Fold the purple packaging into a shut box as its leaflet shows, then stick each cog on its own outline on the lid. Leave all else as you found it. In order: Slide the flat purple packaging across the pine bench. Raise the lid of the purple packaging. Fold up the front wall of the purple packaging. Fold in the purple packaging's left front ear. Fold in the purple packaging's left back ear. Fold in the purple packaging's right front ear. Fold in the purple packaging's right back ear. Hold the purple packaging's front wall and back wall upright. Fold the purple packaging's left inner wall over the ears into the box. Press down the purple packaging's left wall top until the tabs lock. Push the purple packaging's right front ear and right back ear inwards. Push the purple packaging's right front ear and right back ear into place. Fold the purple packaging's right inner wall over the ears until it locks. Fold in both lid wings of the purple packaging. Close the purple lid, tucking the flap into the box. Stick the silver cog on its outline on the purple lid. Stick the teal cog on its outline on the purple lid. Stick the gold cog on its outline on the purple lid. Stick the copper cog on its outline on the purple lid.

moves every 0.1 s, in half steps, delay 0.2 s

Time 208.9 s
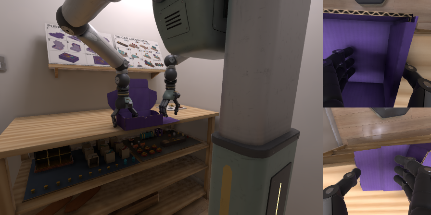C511 R516557484501600500415500448070t500456645i523544647m500544647r477544647e577445496 L454566458502600502414502450090t500554645i523446647m500447646r477447647e423455401

R462498473i500510500
R468498476i500507499
R479500481
R492500485 Lm500501501
hold
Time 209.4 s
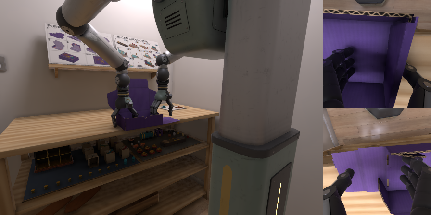C511 R505557477500600500414500448095t500443645i523557647m500556647r477555647e565447494 L454566458502600502414502450090t500554645i523446646m500446646r477447647e423455401

R501498496i500501500 Li500501501
Ri500501500 Lm500501500
R504498497 Lr500501500
R515500508i500501500 Li500501500
R529500520i500500499
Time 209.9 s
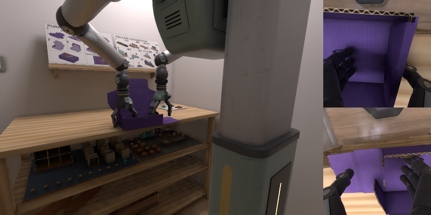C511 R504557476500600500414500449096t500443645i523558647m500556647r477555647e564447494 L454566458502600502414503450090t500554645i523447647m500447647r477447647e423455401

R542498528i500499500 Li500502500
R549498533i500498500
R551500533e549486507 Lr500501501
R553500533i500498500 Lm500501501
R551496531
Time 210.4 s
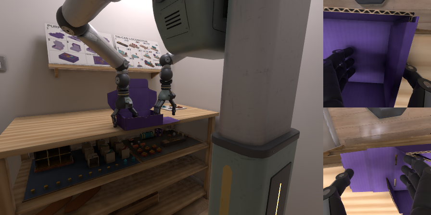C511 R512557481500600500414500448096t500443645i523558646m500556647r477555647e573446496 L454566458502600501414502450090t500554645i523447646m500447646r477447646e424455401

R544496528
R529498516 Li500502501
hold
R500500500 Li500501501
hold
